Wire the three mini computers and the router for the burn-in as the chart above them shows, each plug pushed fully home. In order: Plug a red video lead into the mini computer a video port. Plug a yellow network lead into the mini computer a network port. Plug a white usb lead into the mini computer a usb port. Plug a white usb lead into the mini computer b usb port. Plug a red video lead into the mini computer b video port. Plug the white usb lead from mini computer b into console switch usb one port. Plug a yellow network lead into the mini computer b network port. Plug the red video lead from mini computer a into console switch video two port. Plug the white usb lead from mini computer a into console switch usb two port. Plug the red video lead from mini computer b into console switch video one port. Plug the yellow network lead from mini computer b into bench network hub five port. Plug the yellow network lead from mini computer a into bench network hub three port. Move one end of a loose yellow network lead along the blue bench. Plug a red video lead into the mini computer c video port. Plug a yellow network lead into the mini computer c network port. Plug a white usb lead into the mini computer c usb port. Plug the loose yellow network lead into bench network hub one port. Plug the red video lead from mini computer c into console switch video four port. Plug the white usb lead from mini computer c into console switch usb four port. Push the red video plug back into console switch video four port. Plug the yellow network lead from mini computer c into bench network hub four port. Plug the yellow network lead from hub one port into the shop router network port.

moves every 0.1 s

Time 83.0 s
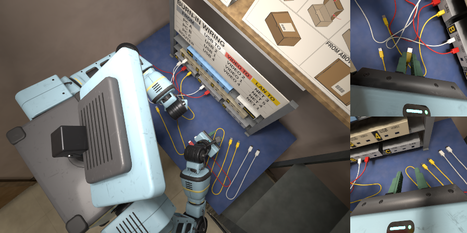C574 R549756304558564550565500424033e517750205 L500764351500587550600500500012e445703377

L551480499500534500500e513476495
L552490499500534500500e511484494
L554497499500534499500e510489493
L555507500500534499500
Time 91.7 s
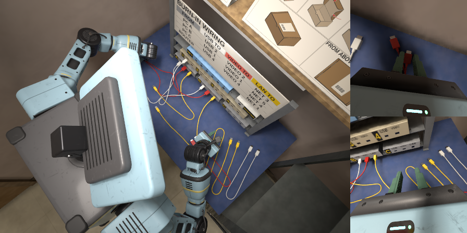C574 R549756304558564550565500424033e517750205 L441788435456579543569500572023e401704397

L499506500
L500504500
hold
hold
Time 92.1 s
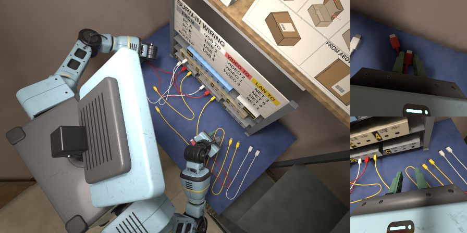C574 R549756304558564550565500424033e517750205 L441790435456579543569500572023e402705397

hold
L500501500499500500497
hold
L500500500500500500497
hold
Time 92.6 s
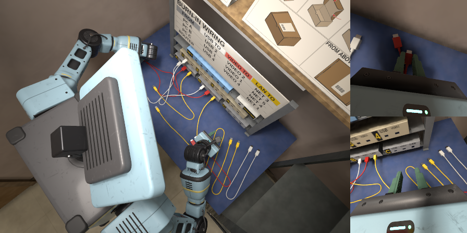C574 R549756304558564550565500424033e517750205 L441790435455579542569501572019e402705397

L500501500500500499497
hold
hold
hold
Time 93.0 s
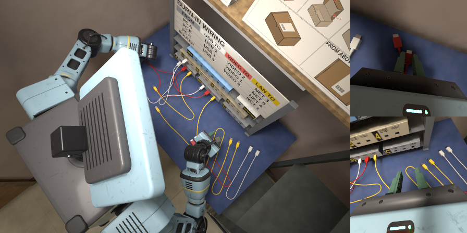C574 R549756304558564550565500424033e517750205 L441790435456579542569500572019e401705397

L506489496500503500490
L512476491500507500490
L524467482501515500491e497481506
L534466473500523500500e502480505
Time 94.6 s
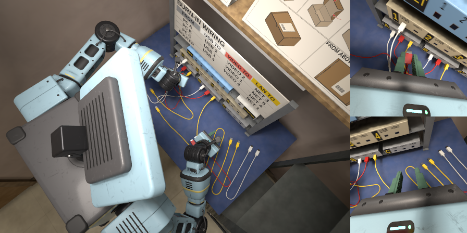C574 R549756304558564550565500424033e517750205 L510755382533579552584501446018e428688393

L554497465500527499500e527497485
L552504468499526500500e527502484
L542509480500517499500e522506485
L528513492
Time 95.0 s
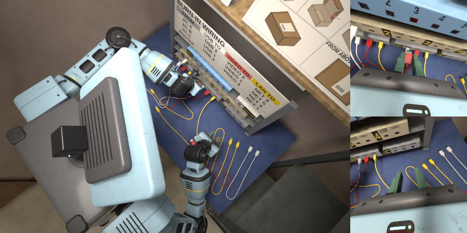C574 R549756304558564550565500424033e517750205 L530757371547578540564500423018e439688386

L514510499
L504505501499500500500
hold
hold
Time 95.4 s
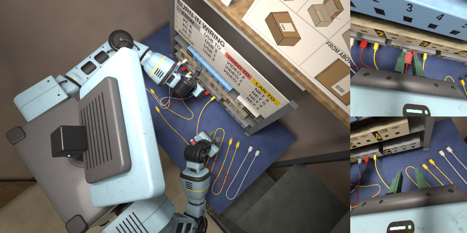C574 R549756305558564550565500424033e517750205 L532759371548579539564500423018e441690384

hold
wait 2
L503501506502500499500
L506502511503500497500
L508503511
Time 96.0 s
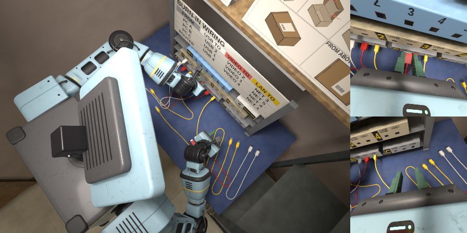C574 R549756304558564550565500424033e517750205 L534759373549577541564500423018e441691384

L507501509501500499500
L506500506
L504500503
L504500503
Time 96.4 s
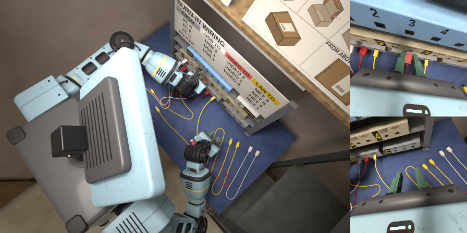C574 R549756304558564550565500424033e517750205 L536759376550576542564500423018e442692383

L504499503
L504500504
L506500506
L507500507
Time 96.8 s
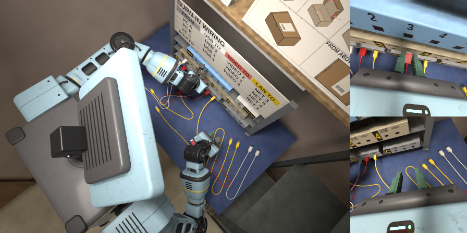C574 R548756304558564550565500424033e517750205 L537759377549577541564500423018e443692382

L508500508
L509501509
L509501509
hold
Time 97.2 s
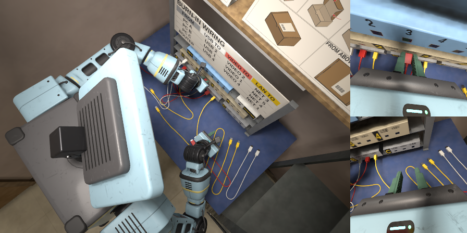C574 R548756304558564550565500424033e517750205 L538759377549577541564500423018e443692382

L508501509
hold
hold
L503501504e500497500
L498501500502500498511
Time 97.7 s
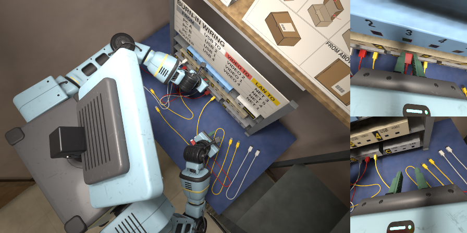C574 R548756304558564550565500424033e517750205 L538759377549577541564500423018e443692382

L497501499
hold
hold
L499498499
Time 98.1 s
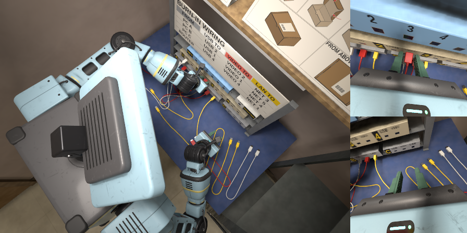C574 R549756304558564550565500424033e517750205 L537759377550576542564501423029e443691382

L494493495
L488486489
L479481482
L473480478e489486510
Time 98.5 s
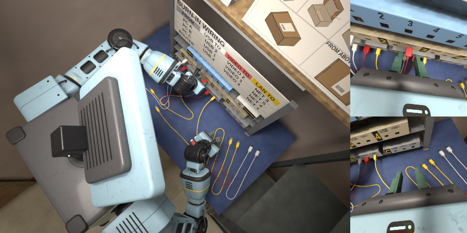C574 R549756305558564550565500424033e517750205 L532754373550576542564501423029e440689385

L475484480
L482490485
L491496492
L497499497
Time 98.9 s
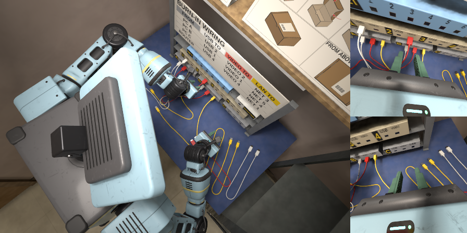C574 R549756304558564550565500424033e517750205 L524749366550576542564501423029e437685387

hold
L500500500
hold
B497496500
B493489500
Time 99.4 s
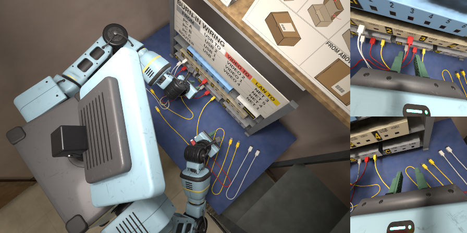C574 R549756304558565550565500424033e517750204 L524750365550576542564500423029e437685387

B489481500
B486474500
B484470500
B482468500
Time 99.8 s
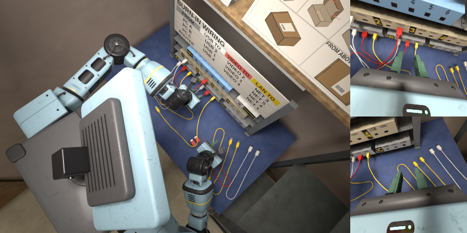C574 R552756291558564550565500424033e519750193 L527749352550576542564501423029e439685375

B482469499
B484471499
B487476500
B491483500
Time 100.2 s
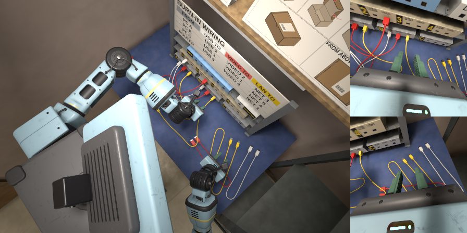C574 R554756277558564550565500424033e522750179 L530749338550576542564501423029e442685361

B495491500
hold
L499501502
hold
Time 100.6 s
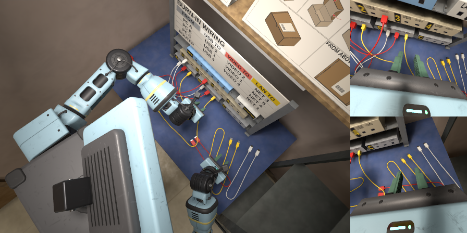C574 R554756276558564550565500424033e522750176 L530749338550576542564501423029e443685359

hold
hold
hold
hold
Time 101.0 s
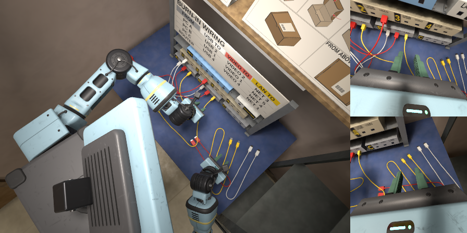C574 R554756276558564550565500424033e522750177 L530749337550576542564501423029e443685359

L489503508499494500500
L476505517499486501500
L462509526498478502500e484504509
L453511533498473502500e480505511
